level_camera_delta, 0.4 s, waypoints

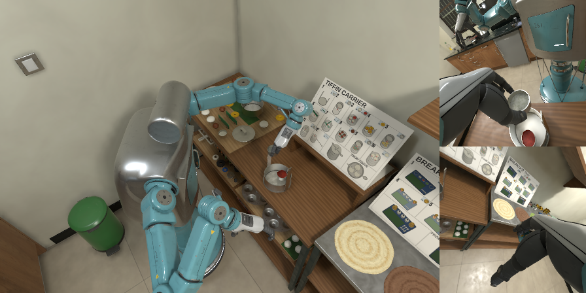R 28 895 389, 0 100 0, 100 0 -5, 96, tips 15 -12 123, 21 106 124, 4 106 125. L 159 972 804, -24 96 13, 47 0 88, 27, tips 15 -17 124, 15 -73 125, 6 -45 63. Base. Camera 1947, -6 75 65, 100 9 0

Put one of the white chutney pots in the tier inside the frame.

R500500500t500500500i500500500 L501636499500500500485t501486498i501513497m500500500 B500500500
